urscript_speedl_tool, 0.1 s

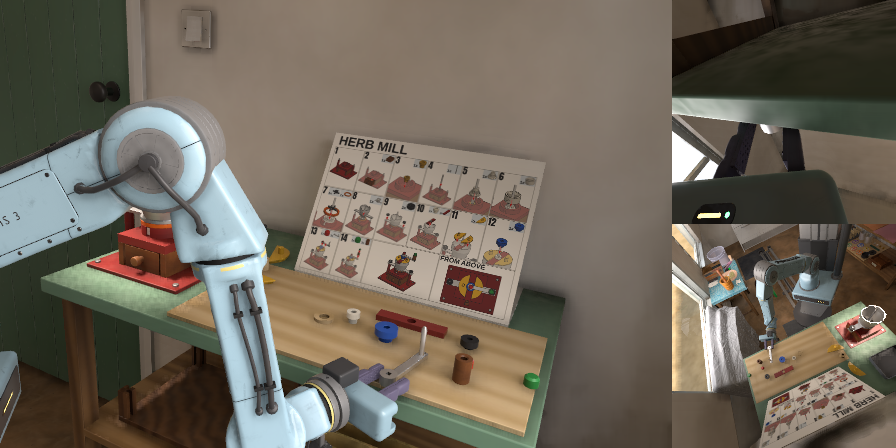R 88 412 644, 71 0 71, -71 1 71, 33. Base. Camera 429, 2 30 95, 100 -7 0

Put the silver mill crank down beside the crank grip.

speedl(in_tool([-0.012, 0.010, -0.079, 0.00, 0.00, 0.00]), a=5)
rq_move(139)
set_base([0.000, 0.000, 0.00])
